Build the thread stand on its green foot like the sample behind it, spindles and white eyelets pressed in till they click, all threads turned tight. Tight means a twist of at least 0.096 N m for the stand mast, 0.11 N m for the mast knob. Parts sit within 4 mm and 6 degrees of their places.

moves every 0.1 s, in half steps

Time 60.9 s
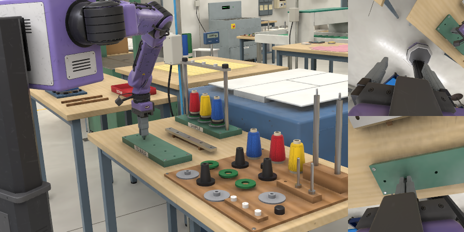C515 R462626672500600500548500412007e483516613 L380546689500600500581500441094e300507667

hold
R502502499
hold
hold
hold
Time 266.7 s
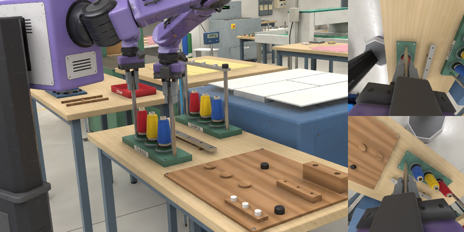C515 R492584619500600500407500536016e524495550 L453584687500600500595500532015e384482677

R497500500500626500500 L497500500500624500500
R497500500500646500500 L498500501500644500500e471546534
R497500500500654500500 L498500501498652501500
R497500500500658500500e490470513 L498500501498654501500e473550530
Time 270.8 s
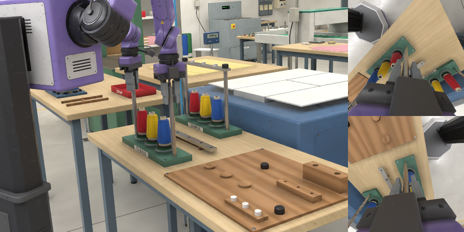C515 R492584619500600500407500464028e482455581 L453584687500600500540500592027e370521689

R498500501500456500500 L500500500500456500500
R500500500500414500500 L500500500500412500500e498486501
R500500500500378500500 L500500500500376500500
R502500499500358500500 L502500499500356500500e501474502
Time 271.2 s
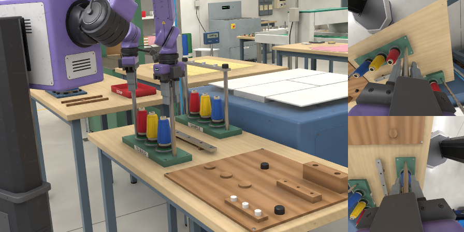C515 R491584619500600500428500431028e485456579 L453584687500600500500500600027e370520689

R500500500500350500500 L502498499500348500500
R500500500500348500500e568524460 L500500500500346500500e503472500
R500498500500348500500 L500498500500344500500
R500498500500348500500 L500498500500344500500e506474501
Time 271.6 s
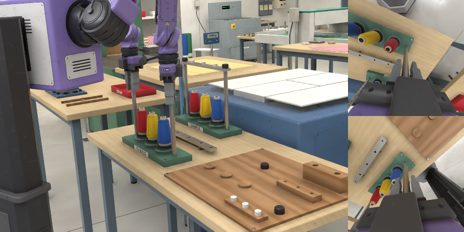C515 R491584619500600500497500400028e494459574 L453584687500600500430500571027e371515689

R501500502501348502500 L500500500500344500500
R501500502501348502500e570544453 L500500500500344500500
R501500502501348502500 L500500500500346500500
R501498502500348500500e563552454 L500498500500344500500e507466497
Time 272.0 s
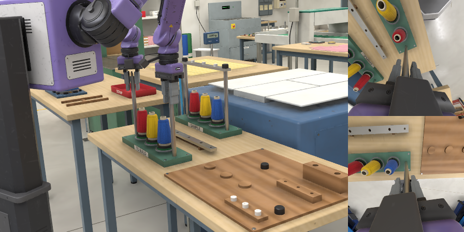C515 R491584619500600500568500427028e504465567 L453584687500600500400500500027e371510689

R500498500500348500500 L500498500500344500500
R500500500500348500500 L500498500500344500500e506466495
R503500500500348500500 L500500500500344500500
R501500502500348500500e545552466 L500500500500344500500e512464493
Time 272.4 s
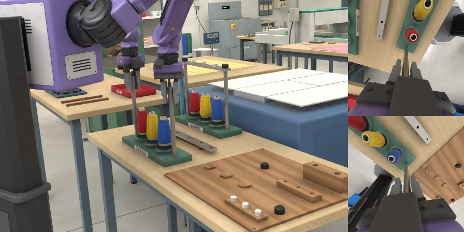C515 R491584619500600500600500495028e512472562 L454584686500600500430500429027e373505688

R501500502500348500500 L500500500500344500500
R500500500500348500500 L498500501498344501500e517462489
R500500500500348500500 L500498500498346501500
R500498500501348502500e527546473 L498498501500346500500e516460487
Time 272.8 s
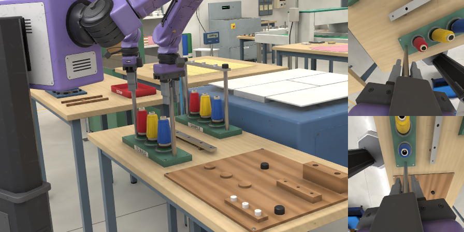C515 R491584619500600500575500567028e518479557 L453584687500600500501500400027e375499687

R500498500501346502500 L500498500500346500500
R500498500501346502500e524546475 L500500500500344500500e517460483
R500500500500346500500 L500500500500344500500
R500500500502348499500 L500500500500344500500e521458478
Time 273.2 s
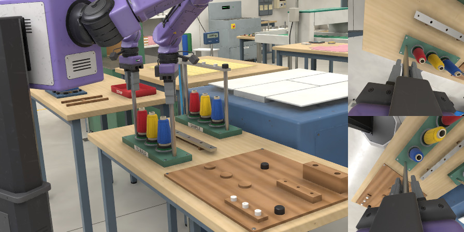C515 R491584619500600500506500600028e521486554 L454584686500600500572500430027e378493684

R500500500502348499500 L498498501500344500500
R500500500500348500500e513538481 L498498501500344500500e524458475
R500500500500346500500 L500498500500344500500
R500500500500354500500 L500498500500352500500e526462471
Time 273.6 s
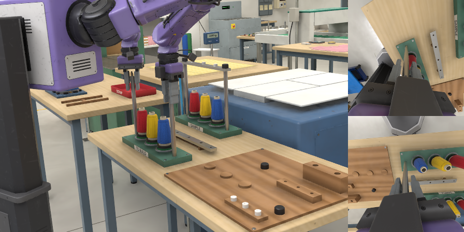C515 R491584620500600500435500576028e523491552 L453584686500600500600500502027e381486681

R500500500500390500500 L500500500500388500500
R500500500500432500500
hold
R500498500500488500472 L500500500500488500472
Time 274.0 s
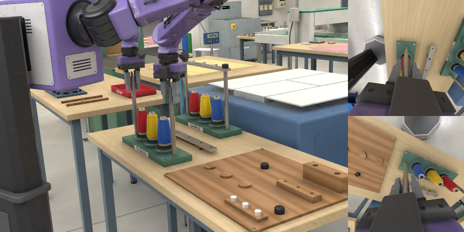C515 R491584619500600500411500545028e524493551 L453584687500600500592500539027e384483678

hold
hold
hold
R498500501500508500500 L500498500500508500500
R497500500500546500500 L499500498500546500500
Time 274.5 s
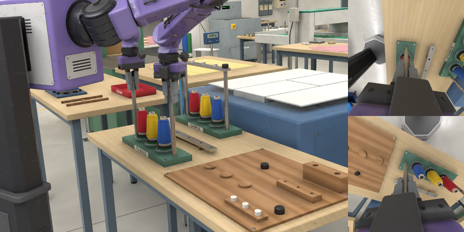C515 R492584619500600500411500545016e524494551 L454584687500600500591500540015e384483678

R497500500500590500500e495484507 L499500498500588500500e481524521
R497500500500628500500 L499500498500624500500
R497500500500648500500 L499500498500644500500e471544531
R497500500500656500500 L499500498500652500500
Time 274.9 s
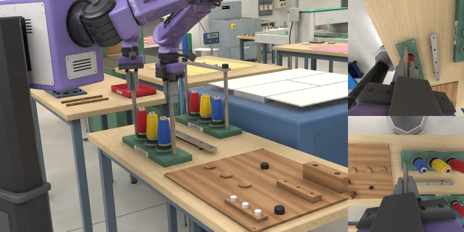C515 R492584619500600500443500582016e523491552 L454584687500600500600500492015e381486681

R496500501500658500500e487466516 L499500498500656500500e474548529
R497500503500660500500 L499500498500656500500
R497500503500660500500e484464521 L499500498500656500500e478546523
R495500504500660500500 L499500498500656500500
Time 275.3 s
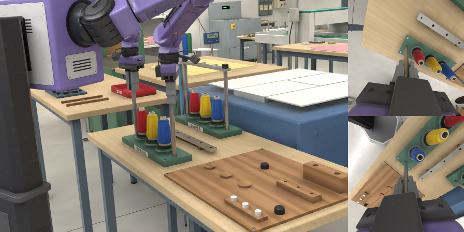C515 R492584619500600500519500598016e521485553 L454584687500600500565500424015e378493684

R495500504500660500500e477458526 L499500498500656500500e480546516
R497500505500662500500 L497500500500658500500
R497500505500662500500e470454530 L497500500500658500500e483544514
R497500505500662500500 L497500500500658500500
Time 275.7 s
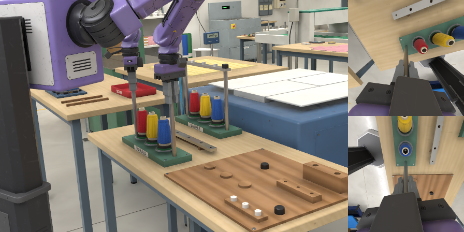C515 R492584619500600500584500554016e518479557 L454584686500600500492500400015e375499687

R498500507499660498500e464450535 L498500501500656500500e486542511
R498500507499660498500 L498500501500656500500
R498500507499660498500e454450542 L498500501500656500500e488542507
R499500506499662498500 L498500501500658500500
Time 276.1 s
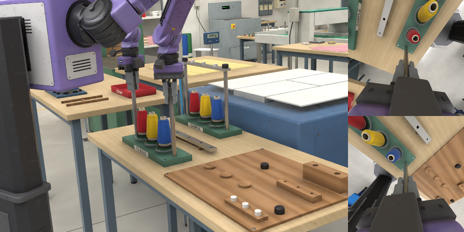C515 R491584619500600500597500477016e512472561 L454584686500600500424500436015e373505688

R501500507497662500500 L498500501500658500500e489540506
R501500507497662500500 L498500501500658500500
R502500506498660501500e435454547 L498500501500656500500e491538505
R502500506499660498500e432456550 L498500501500656500500
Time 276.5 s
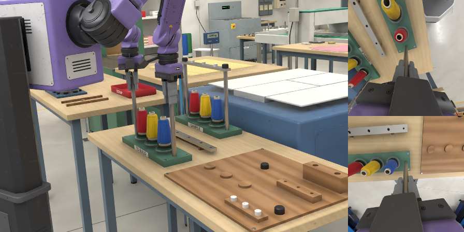C515 R491584619500600500551500414016e503464568 L453584686500600500400500510015e372510689

R504502505499660498500 L498500501500656500500
R503502503499662498500 L498500501500656500500e496536501
R503502503499662498500 L498500501500656500500
R503502503497664497500 L498500501500658500500e497536500
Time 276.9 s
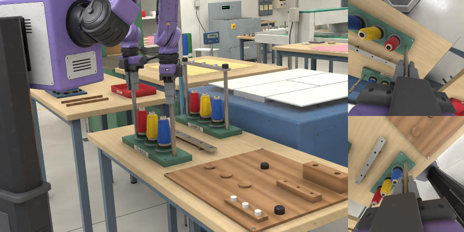C515 R491584619499600501474500403016e493458574 L453584686500600500436500577016e371515689

R501500502496662498500 L498500501500658500500
R501500502497662500500 L501500502500658500500e493536498
R502500499497654500500e414486552 L500500500500650500500
R502500499497616500500 L500500500500614500500
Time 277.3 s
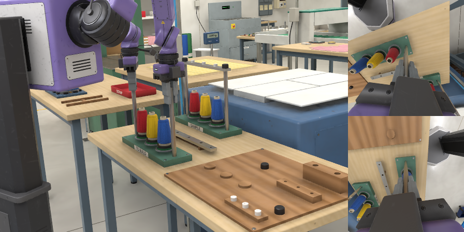C515 R491584620500600501412500453016e482455580 L453584687500600500509500600016e370520689

L500500500500572500500
R499500498498534501500
hold
hold
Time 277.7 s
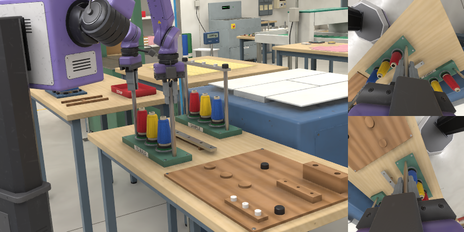C515 R491584620500600500402500481016e476455584 L453584687500600500539500592015e370522689

hold
L500500500500500500513
hold
hold
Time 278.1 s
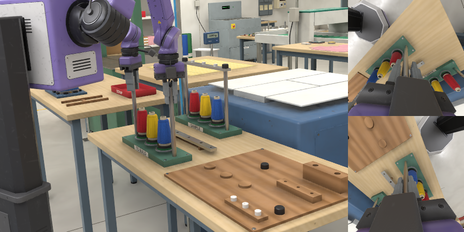C515 R491584620500600500402500482016e476455584 L453584687500600500539500592028e370522689

hold
L499500498500494500500
L499500498500456500500
L499500498500412500500e501486502
L500498500500374500500
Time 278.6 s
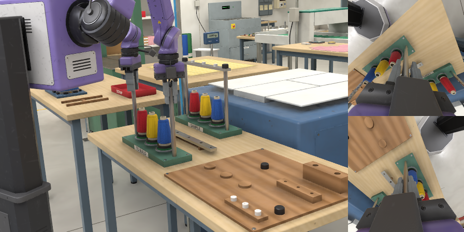C515 R491584620500600500402500482016e476455584 L453584687500600500525500597028e370521689

L500498500500354500500
L500498500500346500500e504468502
L499498498500344500500
L499498498500342500500e503472500
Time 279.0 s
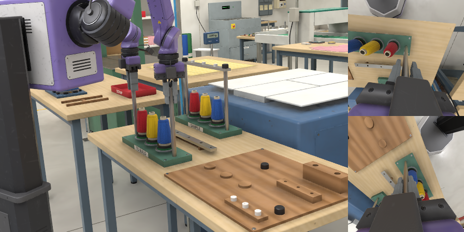C515 R491584620500600500402500482016e476455584 L453584687500600500452500588028e370517689

L499498498500342500500
L500498500500342500500e504472499
L502498499500342500500
L500500500500342500500
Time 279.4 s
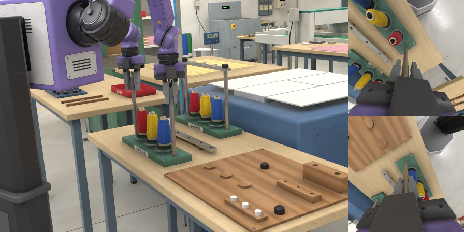C515 R491584620500600500402500482016e476455584 L453584687500600500404500527028e371512689

L500500500500342500500e507466497
L500498500500342500500
L499498498500342500500e513466494
L499498498500342500500
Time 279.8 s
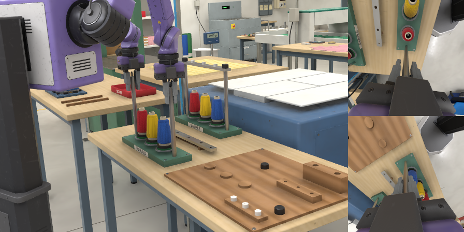C515 R491584620500600500402500482016e476455584 L454584687500600500414500449028e372506689

L499498498500342500500e509462492
L500498500500342500500
L500498500498342501500e514462489
L500500500498342501500
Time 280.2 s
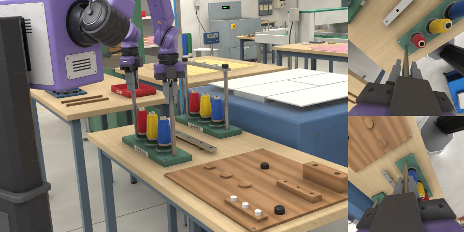C515 R491584620500600500402500482016e476455584 L453584687500600500476500403028e374500687

L500500500500342500500e517462486
L500498500500342500500
L499498498500350500500e516460485
L499498498500386500500
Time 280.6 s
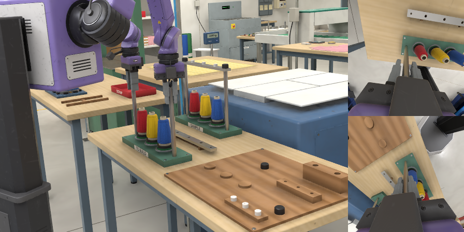C515 R491584620500600500402500482016e476455584 L454584687500600500553500415028e377494685

hold
hold
L500500500500488500472
hold
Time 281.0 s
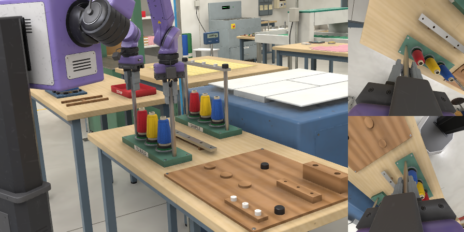C515 R491584620500600500402500482016e476455584 L453584687500600500576500435023e378492684

hold
L498498501500500500500
L498498501500508500500
L500500500500546500500
L500500500500592500500e484528513
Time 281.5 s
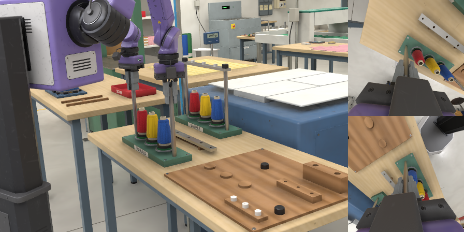C515 R491584620500600500402500482016e476455584 L454584687500600500574500433016e378492684

L499500498500632500500
L497500500500652500500e481546518
L497500500500660500500
L497500500500664500500e480550516
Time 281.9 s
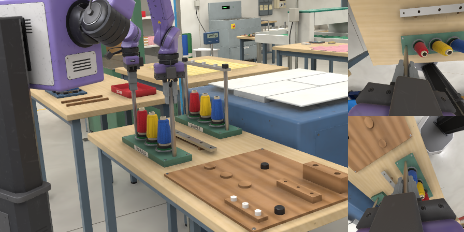C515 R491584620500600500402500482016e476455584 L454584687500600500515500401016e376498686

L498500501500664500500
L500500500500664500500
L500500500500664500500e485544510
L500500500500664500500
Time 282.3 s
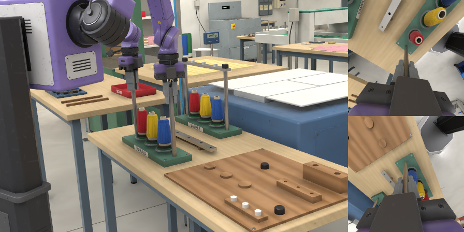C515 R491584620500600500402500482016e476455584 L453584687500600500438500422016e374504688

L500500500499664498500
L498500501499664498500e485542507
L499500498500664500500
L500500500500664500500e491540505
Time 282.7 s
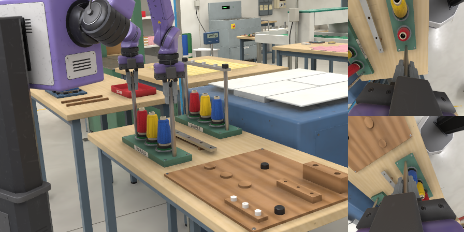C515 R491584620500600500402500482016e476454584 L453584687500600500400500493015e372510689

L499500498500664500500
L499502498500658500500e496538501
L499502498500620500500
hold
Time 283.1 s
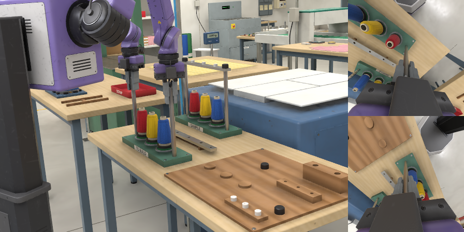C515 R491584620500600500402500482016e476455584 L454584687500600500424500565016e371515689

hold
hold
hold
hold
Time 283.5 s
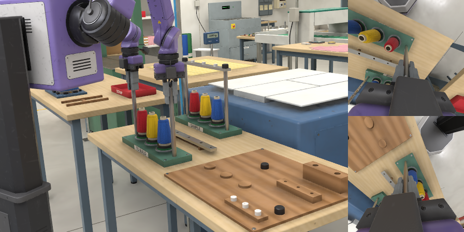C515 R491584620500600500402500482016e476454584 L454584687500600500435500576015e371516689

R500500497498500501517 L497502500500502500516
hold
R500500500 L499500498500500500500
hold
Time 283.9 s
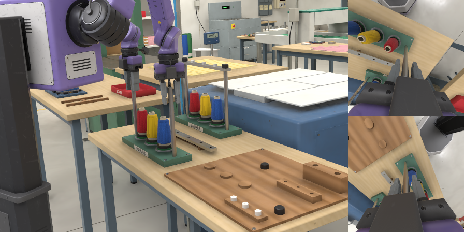C515 R491584619500600500402500482033e476455584 L453584687500600500435500576031e370516689

R500500500500492500500 L502494499
R500500500500454500500 L502470499
R500500500500408500500 L500440500
R500500500501370502500 L500404500e496456501
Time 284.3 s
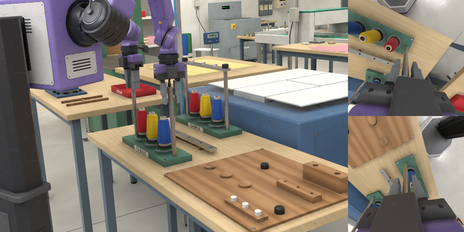C515 R491584619500600500406500467033e478455583 L453581687500600500435500576031e370514689

R500500500501350502500 L499384498500498500500e494444499
R500500500501342502500 L494390499500490500500e489444499
R500500500501338502500 L484408500500480500500e482448500
R500500500500338500500 L457426501498466501500e458454503
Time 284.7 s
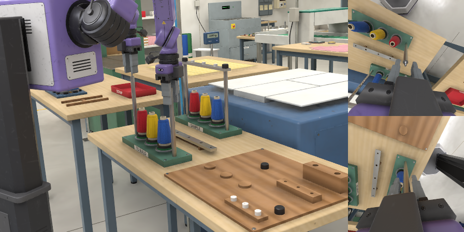C515 R491584619500600500456499410033e486456578 L453565687500600500432500574031e369506689

R500500500500338500500 L429434504498458501500
R501498502502338499500e570528456 L396438505498452501500
R500494500501346502500 L373440505500452500500
R500470500501384502500 L357446505500452500500
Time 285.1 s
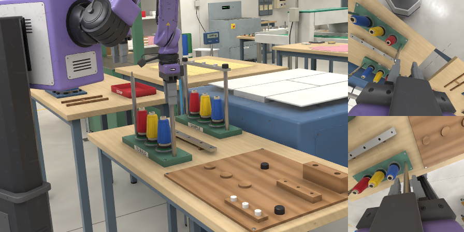C515 R491584619500600500536500407033e496460572 L441556687500600500418500557031e357500690

R500440500500428500500 L352450505498454501500
R501404502e504474419 L347456506498456501500e352492473
R500380503502486499500e492466411 L344460505498458501500
R499388506500484500500e494476420 L342466505498458501500
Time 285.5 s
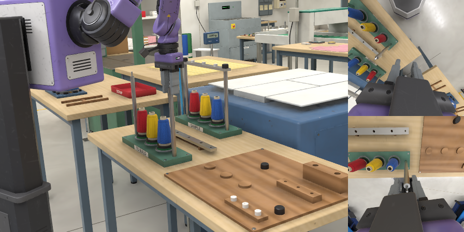C515 R492573620500600500563500423033e500458562 L419549688501600500407501537031e335497687

R501414507500474500500e502490442 L342470505500456503500
R505448519498462501500e513506474 L344476505500454503500
R510478531498454501500e523518502 L349484507500452503500
R514504548500450500500e528530531 L364496507498450501500
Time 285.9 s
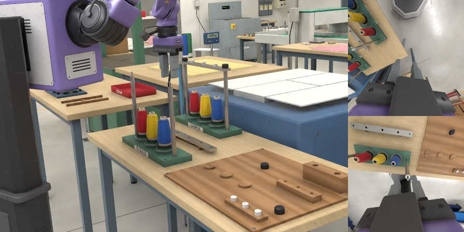C515 R492562622500600500575500434033e501458555 L396544689501600501401501515031e313502678

R515522560500448500514e530538550 L384506507498448501500
R517540571500446500500e531548567 L417514503498454501500
R520554579500446500500e530558578 L447518502500462503500
R524570586500446500500e528568588 L474516500500476503500
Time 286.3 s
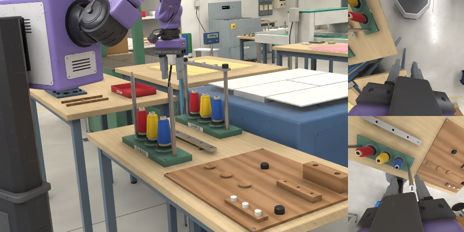C515 R494567631500600499590500456047e505464563 L381546689501600500400501491031e302509669

R525582594501446502500e525578594
R525592598503448500500e521590596
R524600599503448500500
R524608599503448500500
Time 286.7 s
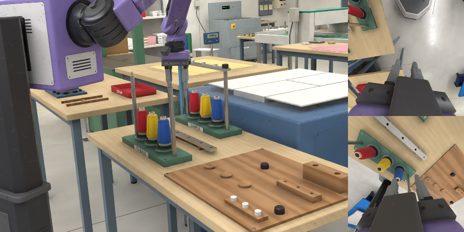C515 R498579645500600499598500482047e508476577 L380547690500600500401500485031e301510668

R524612596503446500500
R523616592502446499500
R522618588502446499500
R519618580502446499500e482628569
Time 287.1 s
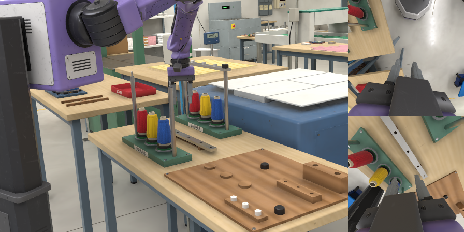C515 R501595659500600499600500509047e508493591 L380547690500600500401500485031e301510668

R516616570503446500500
R513612557503448500500
R511604545503450500500
R508588529503456500500
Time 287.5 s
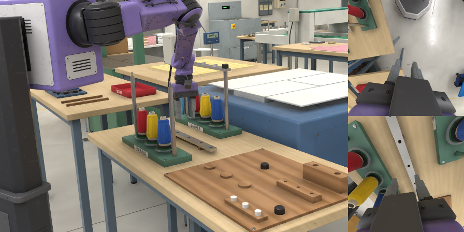C515 R504612668500600499593501536047e504511599 L380547690500600500401500485031e301510668

R505568519502464499500
R502542509502476499500
R501522504
hold
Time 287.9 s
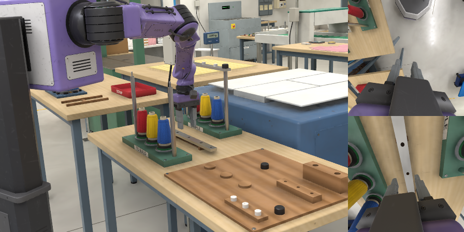C515 R504621670500600499587500550047e502519601 L380547690500600500401500485031e301510668

hold
hold
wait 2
R501518502
R505538503500502500500
